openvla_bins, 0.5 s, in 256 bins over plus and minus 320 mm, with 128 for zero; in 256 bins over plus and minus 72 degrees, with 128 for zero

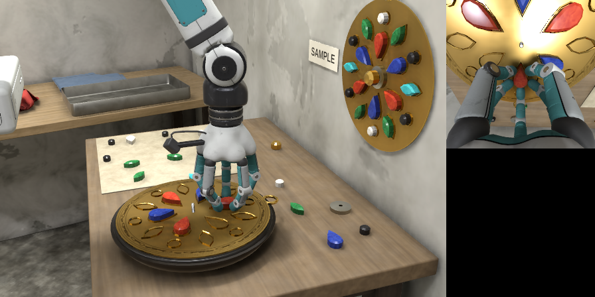R 7 93 861, 1 93 37, 59 -30 75, 32, tips 0 -25 147, 24 -7 147, 14 18 147, -15 20 147, -21 -7 147. Base. Camera 470, -3 -92 -38

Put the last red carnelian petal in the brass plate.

128 124 126 128 130 129 68 128 128 128 128 128 128 128 129 128 127 129 128 127 128 128 128 128 128
